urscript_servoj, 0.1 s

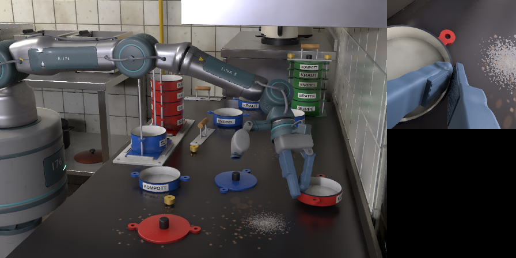R joints 5 79 32 -45 59 -94, 854 -222 34, 21 -63 -75, -94 -33 1, 2. Torso joints 19. Base. Camera 736 -1196 505, -12 94 -32, 99 13 0
servoj([0.0847, 1.3795, 0.5516, -0.7940, 1.0320, -1.6356])
rq_move(250)
set_torso([0.019])
set_base([0.000, 0.000, 0.0000])

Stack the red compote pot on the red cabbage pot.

servoj([0.0575, 1.3102, 0.6744, -0.8468, 1.0185, -1.5590])
rq_move(255)
